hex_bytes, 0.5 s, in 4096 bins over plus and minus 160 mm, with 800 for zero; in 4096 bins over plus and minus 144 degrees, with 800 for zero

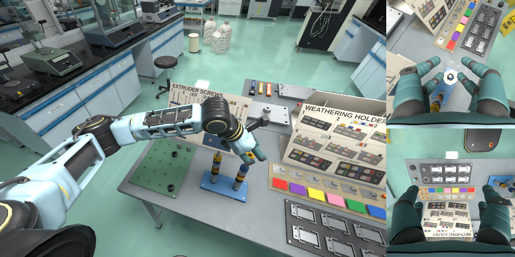R 501 254 72, 0 100 0, -95 0 32, 112, tips 19 -66 131, 19 66 131, -19 66 131, -19 -66 131. L 193 413 294, 64 77 7, 12 0 -99, 37, tips 19 27 131, 19 -26 131, -19 -20 133, -19 21 133. Base. Head 19 46. Camera 686, 0 72 70, 100 0 0

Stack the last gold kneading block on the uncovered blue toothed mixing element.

8008008008008008000008008008008008008008008008008008008007387F88F681B8007EAAC2800800800800800800800800800800800800800800800800800
